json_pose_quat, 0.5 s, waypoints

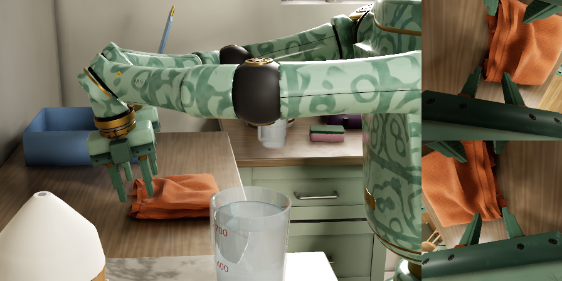R 593 -66 47, -20 8 -98, 98 1 -20, 40. L 598 36 47, -20 -7 -98, -98 1 20, 40. Base. Camera 522 1036 460, -6 -95 -31, -100 6 0
{"right": {"position": [0.593, -0.066, 0.047], "rotation": [0.101, -0.701, -0.705, 0.044], "gripper": 0.040}, "left": {"position": [0.598, 0.036, 0.047], "rotation": [0.099, 0.702, -0.704, -0.047], "gripper": 0.040}, "base": [0.000, 0.000, 0.000]}

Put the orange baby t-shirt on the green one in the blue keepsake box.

{"right": {"position": [0.583, -0.068, 0.075], "rotation": [0.070, -0.703, -0.707, 0.017]}, "left": {"position": [0.596, 0.035, 0.068], "rotation": [0.086, 0.703, -0.705, -0.042]}}
